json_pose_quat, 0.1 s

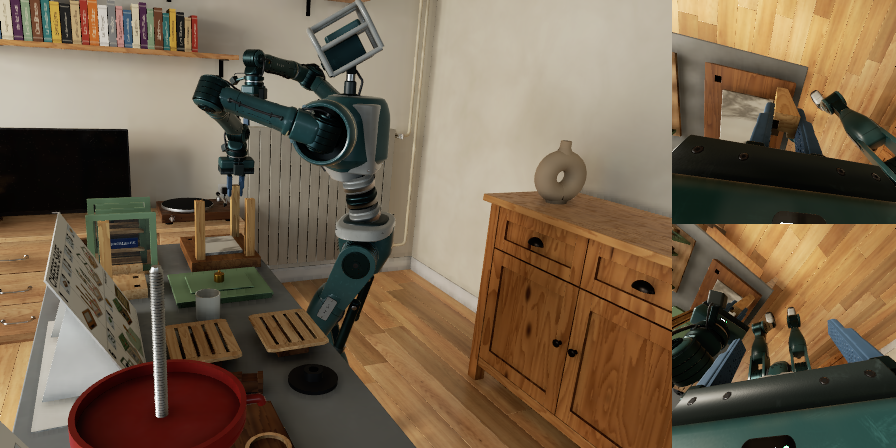R 396 -126 421, 0 0 -100, 0 -100 0, 110. L 402 13 191, 10 -13 -99, -80 -61 0, 26. Base. Camera -328 1637 593, 22 -94 -27, -97 -24 6
{"right": {"position": [0.396, -0.126, 0.421], "rotation": [0.000, -1.000, 0.000, 0.000], "gripper": 0.110}, "left": {"position": [0.402, 0.013, 0.191], "rotation": [0.036, 0.893, -0.443, 0.076], "gripper": 0.026}, "base": [0.000, 0.000, 0.000]}

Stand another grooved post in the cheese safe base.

{"right": {"position": [0.397, -0.126, 0.421]}, "left": {"position": [0.403, 0.013, 0.189], "rotation": [0.035, 0.893, -0.443, 0.076], "gripper": 0.036}}
